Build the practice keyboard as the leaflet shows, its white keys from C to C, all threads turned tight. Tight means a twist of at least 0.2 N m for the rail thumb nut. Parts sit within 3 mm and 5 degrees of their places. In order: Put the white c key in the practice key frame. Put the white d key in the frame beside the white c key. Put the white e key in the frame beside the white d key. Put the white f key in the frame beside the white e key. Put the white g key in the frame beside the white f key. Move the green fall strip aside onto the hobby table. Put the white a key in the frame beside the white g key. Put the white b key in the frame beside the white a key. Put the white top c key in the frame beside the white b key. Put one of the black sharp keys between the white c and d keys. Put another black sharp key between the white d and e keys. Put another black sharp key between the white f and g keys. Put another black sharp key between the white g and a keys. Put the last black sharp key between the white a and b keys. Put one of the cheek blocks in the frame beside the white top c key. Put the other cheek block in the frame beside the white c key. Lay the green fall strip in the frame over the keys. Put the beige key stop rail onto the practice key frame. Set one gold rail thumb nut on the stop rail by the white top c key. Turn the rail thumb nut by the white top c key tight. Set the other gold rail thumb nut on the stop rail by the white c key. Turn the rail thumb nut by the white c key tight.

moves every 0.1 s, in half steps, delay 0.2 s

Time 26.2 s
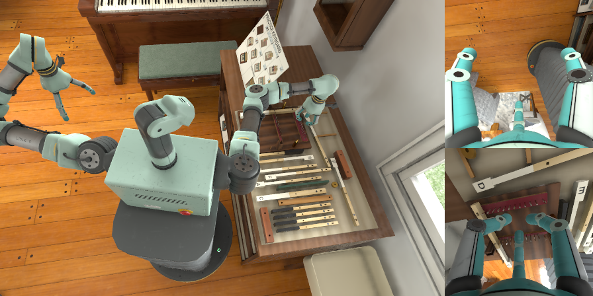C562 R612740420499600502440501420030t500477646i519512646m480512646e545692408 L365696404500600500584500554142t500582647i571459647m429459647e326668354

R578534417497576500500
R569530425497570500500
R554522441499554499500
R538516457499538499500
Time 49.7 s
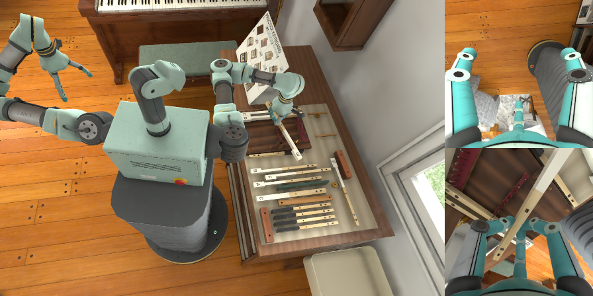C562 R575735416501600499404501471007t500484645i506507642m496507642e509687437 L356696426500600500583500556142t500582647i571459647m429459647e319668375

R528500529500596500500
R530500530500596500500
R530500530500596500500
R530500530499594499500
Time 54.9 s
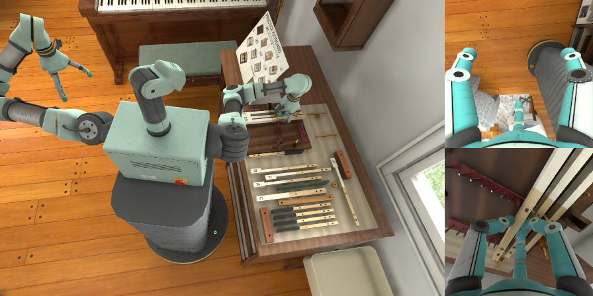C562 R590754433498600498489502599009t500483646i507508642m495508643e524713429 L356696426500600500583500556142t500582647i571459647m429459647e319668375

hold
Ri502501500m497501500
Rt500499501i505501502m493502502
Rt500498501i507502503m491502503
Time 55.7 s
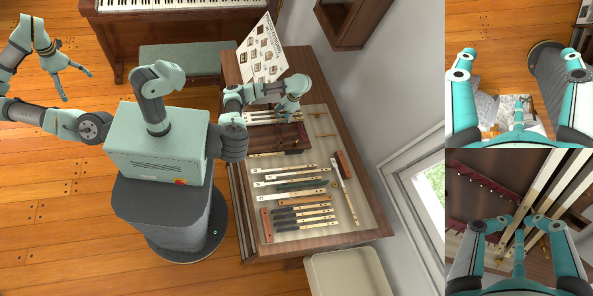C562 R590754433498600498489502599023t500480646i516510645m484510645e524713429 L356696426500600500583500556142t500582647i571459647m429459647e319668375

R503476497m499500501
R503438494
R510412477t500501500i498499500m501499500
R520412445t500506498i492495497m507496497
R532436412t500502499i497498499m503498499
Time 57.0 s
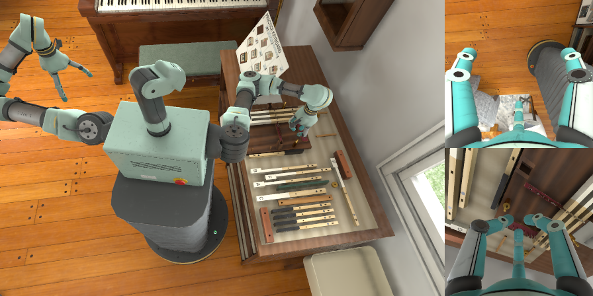C562 R601740403498600500487500599023t500481647i516510647m483509647e541696432 L357696426500600500583500556142t500582647i571459647m429459647e319668375

R546534374
R543534379501498499500
R541532388
R534526407
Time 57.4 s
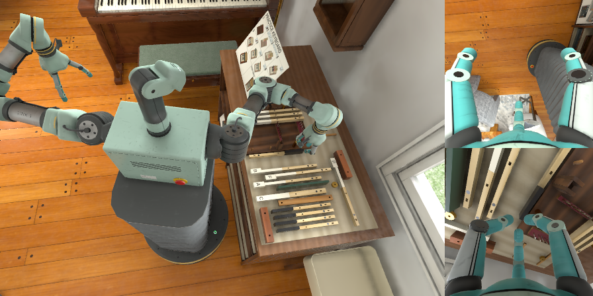C562 R607744383498600500487500599023t500481646i517510647m483509647e555699426 L357696426500600500583500556142t500582647i571459647m429459647e319668375

R524518430
R515510454
hold
hold
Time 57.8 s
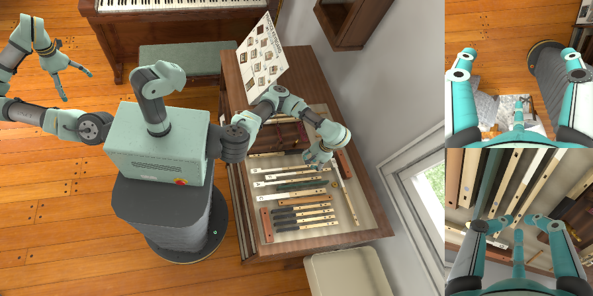C562 R613749367499600500486500599023t500481646i517510647m483509647e568702417 L357696426500600500583500556142t500582647i571459647m429459647e319668375

hold
hold
hold
hold
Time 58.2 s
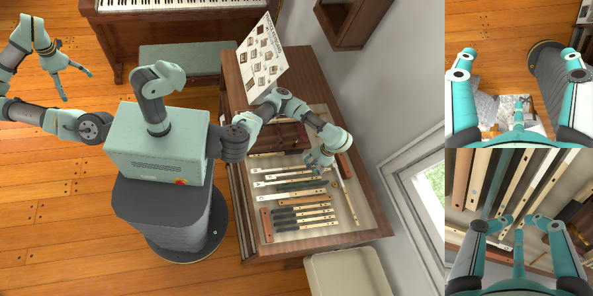C562 R614750365499600500486500599023t500481646i517510647m483509647e569702416 L357696426500600500583500556142t500582647i571459647m429459647e319668375

hold
Re497492506
R500500497e502466513
Re505440518
Re509418519
Re511406518
Re512400514
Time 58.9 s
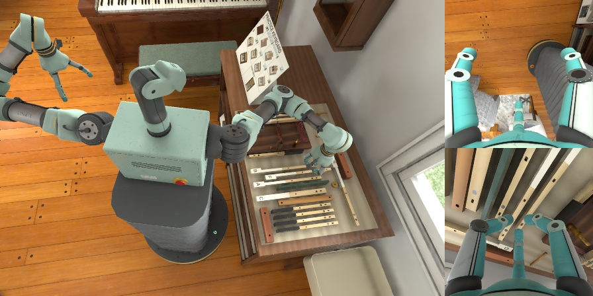C562 R614750365499600500486500599023t500481646i517510647m483509647e570698417 L357696426500600500583500556142t500582647i571459647m429459647e319668375

Re514396508
Re518390501
Re519390491
Re518394487
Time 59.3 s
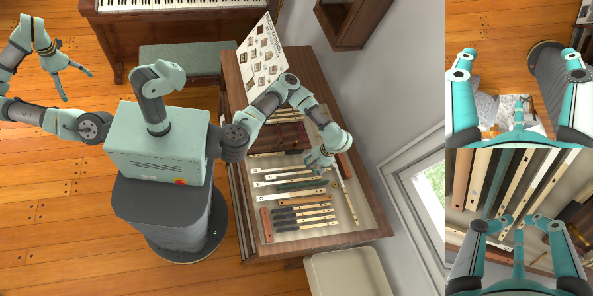C562 R614750365499600500486500599023t500481646i517510647m483509647e573679419 L357696426500600500583500556142t500582647i571459647m429459647e319668375

R501496499499500499500e520392475
Re521394468
Re520408467
hold
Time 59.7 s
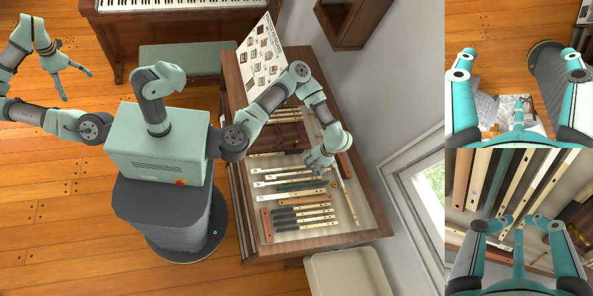C562 R614750365499600500486500599023t500481646i517510647m483509647e576666417 L357696426500600500583500556142t500582647i571459647m429459647e319668375

hold
hold
hold
hold
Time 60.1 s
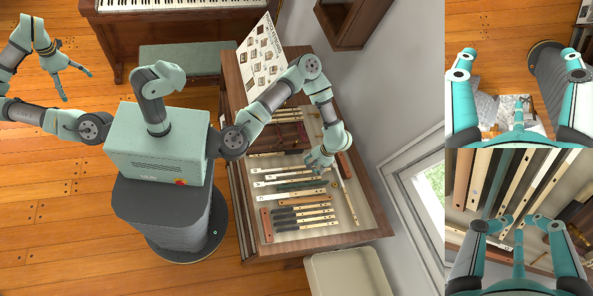C562 R614750365500600500486500599023t500481646i517510647m483509647e578654412 L357696426500600500583500556142t500582647i571459647m429459647e319668375

hold
R500530500e507520498
R501560501501498499500
R501576501
R503570500
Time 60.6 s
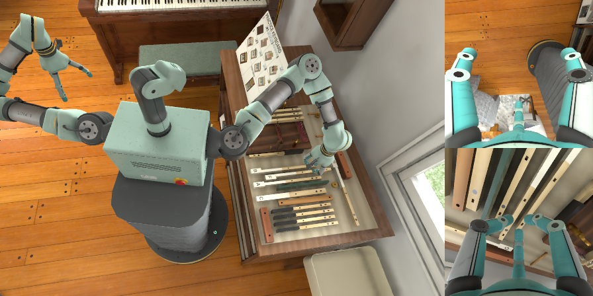C562 R614750365500600500486500599023t500481646i517510647m483509647e579655412 L357696426500600500583500556142t500582647i571459647m429459647e319668375

R501552499
R500538497
R500522497
hold
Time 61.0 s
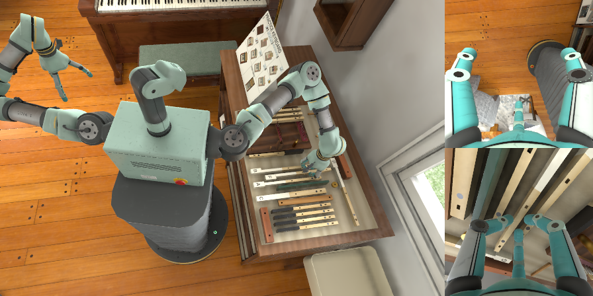C562 R614762365500600500485500599023t500481646i517510647m483509647e581663412 L357696426500600500583500556142t500582647i571459647m429459647e319668375

hold
R499500499
Ri501500499
hold
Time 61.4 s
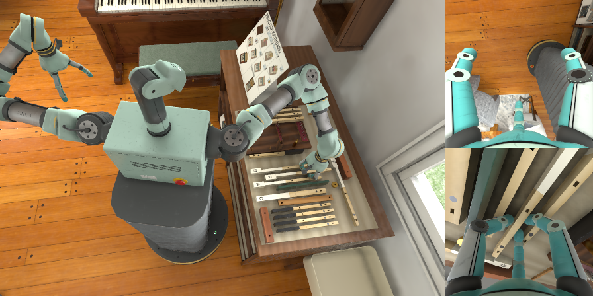C562 R614765365500600500485500599023t500481646i516509647m483509647e581665411 L357696426500600500583500556142t500582647i571459647m429459647e319668375

Ri501501500
hold
Rt500504500i498499501m504498500
Ri492496500m505498500
Rt500505500i496498500m505498500
Rt500499500i495497500m500500499
Rt500505498i494495497m506496497
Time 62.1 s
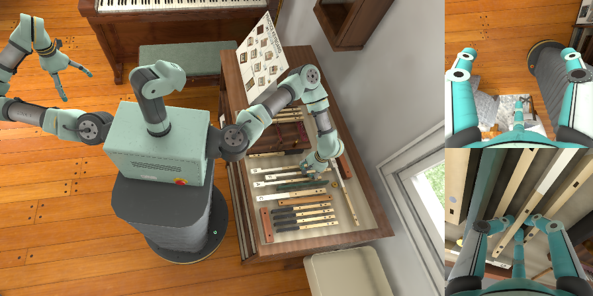C562 R614765365500600500485500599018t500483647i514509647m486509647e581665411 L357696426500600500583500556142t500582647i571459647m429459647e319668375

Rt500516492i482488488m518488488
Rt500525485i472483477m528483478
Rt500528482i474482476m526483478
Rt500528482i478482480m524483479
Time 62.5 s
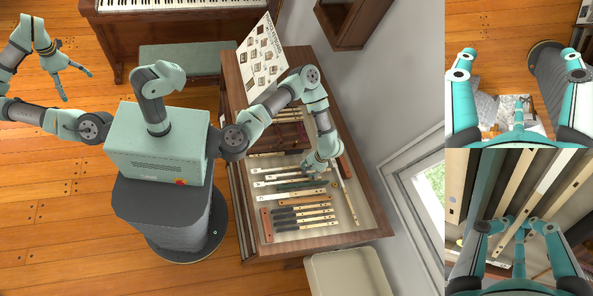C562 R614765365500600500485500599007t500484647i506506644m493506643e581665412 L357696426500600500583500556142t500582647i571459647m429459647e319668375

R501490499t500526484i476482478
R501478499
R500450497
R499422499
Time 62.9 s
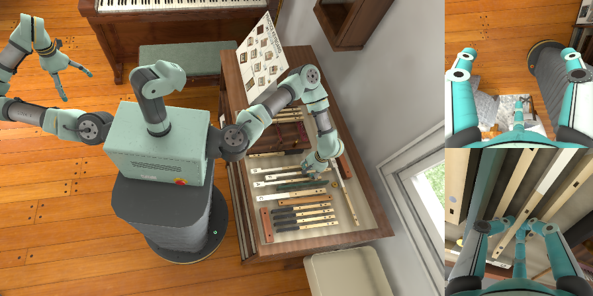C562 R614764365500600500485500599006t500485646i505507643m495507643e581665412 L357696426500600500583500556142t500582647i571459647m429459647e319668375

R499396499e479420502
R499384499e473412502
R498380496e472410498
R500386497e470418497
